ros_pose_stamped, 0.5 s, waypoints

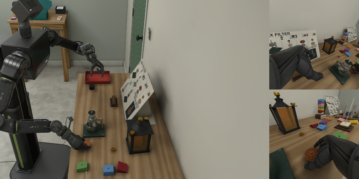R 474 -347 20, 50 45 -74, 67 -75 0, 39, tips 13 3 105, 13 72 105, 5 37 62, -8 34 56, -18 33 50. L 461 28 253, 0 -71 -71, -100 0 0, 37, tips 12 -5 105, 13 -73 106, 6 -37 62, -8 -33 55, -18 -32 50. Base. Camera 762 -1342 1096, -3 83 -56, 99 9 7
right_pose: {position: {x: 0.4740, y: -0.3471, z: 0.0201}, orientation: {x: -0.871, y: -0.331, z: -0.337, w: 0.130}}
right_gripper: {position: 0.0387}
right_thumb: {thumb_x: 0.0129, thumb_y: 0.0031, thumb_z: 0.1048}
right_index: {index_x: 0.0129, index_y: 0.0723, index_z: 0.1053}
right_middle: {middle_x: 0.0053, middle_y: 0.0365, middle_z: 0.0620}
right_ring: {ring_x: -0.0081, ring_y: 0.0336, ring_z: 0.0557}
right_little: {little_x: -0.0177, little_y: 0.0330, little_z: 0.0501}
left_pose: {position: {x: 0.4607, y: 0.0279, z: 0.2526}, orientation: {x: 0.654, y: -0.652, z: 0.271, w: 0.270}}
left_gripper: {position: 0.0373}
left_thumb: {thumb_x: 0.0123, thumb_y: -0.0052, thumb_z: 0.1046}
left_index: {index_x: 0.0126, index_y: -0.0734, index_z: 0.1056}
left_middle: {middle_x: 0.0055, middle_y: -0.0369, middle_z: 0.0620}
left_ring: {ring_x: -0.0081, ring_y: -0.0335, ring_z: 0.0553}
left_little: {little_x: -0.0176, little_y: -0.0324, little_z: 0.0504}
base: {forward: 0.0000, left: 0.0000, turn_left: 0.000}

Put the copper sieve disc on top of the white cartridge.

right_pose: {position: {x: 0.4739, y: -0.3471, z: 0.0203}, orientation: {x: -0.872, y: -0.331, z: -0.337, w: 0.130}}
right_gripper: {position: 0.0221}
right_thumb: {thumb_x: 0.0129, thumb_y: 0.0154, thumb_z: 0.1049}
right_index: {index_x: 0.0128, index_y: 0.0621, index_z: 0.1055}
right_middle: {middle_x: 0.0053, middle_y: 0.0365, middle_z: 0.0631}
right_ring: {ring_x: -0.0082, ring_y: 0.0341, ring_z: 0.0558}
right_little: {little_x: -0.0178, little_y: 0.0320, little_z: 0.0501}
left_pose: {position: {x: 0.4606, y: 0.0278, z: 0.2527}, orientation: {x: 0.654, y: -0.652, z: 0.271, w: 0.270}}
left_gripper: {position: 0.0374}
left_thumb: {thumb_x: 0.0123, thumb_y: -0.0053, thumb_z: 0.1046}
left_index: {index_x: 0.0127, index_y: -0.0736, index_z: 0.1057}
left_middle: {middle_x: 0.0055, middle_y: -0.0369, middle_z: 0.0621}
left_ring: {ring_x: -0.0080, ring_y: -0.0334, ring_z: 0.0553}
left_little: {little_x: -0.0174, little_y: -0.0324, little_z: 0.0504}
